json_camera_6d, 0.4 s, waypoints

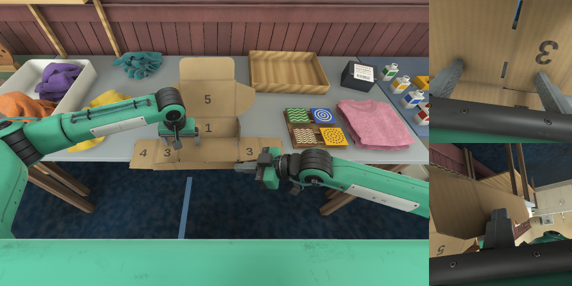R 75 75 590, -81 8 58, -32 76 -56, 0. L -119 -3 703, 0 49 87, -100 1 0, 100. Base. Head 0 54. Camera 1343, 0 -59 -81
{"right": {"position": [0.075, 0.075, 0.590], "rotation": [0.488, 0.641, 0.593, -0.322, 0.763, -0.560], "gripper": 0.000}, "left": {"position": [-0.119, -0.003, 0.703], "rotation": [0.008, 0.873, -0.487, -1.000, 0.009, 0.000], "gripper": 0.100}, "base": [0.000, 0.000, 0.000], "head": [0.001, 0.941]}

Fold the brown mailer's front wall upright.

{"right": {"position": [0.030, 0.026, 0.628], "rotation": [0.779, 0.542, 0.316, -0.306, 0.768, -0.563], "gripper": 0.000}, "left": {"position": [-0.119, 0.005, 0.713], "rotation": [0.005, 0.873, -0.488, -1.000, 0.004, -0.004], "gripper": 0.100}, "base": [0.000, 0.000, 0.000], "head": [0.001, 0.941]}
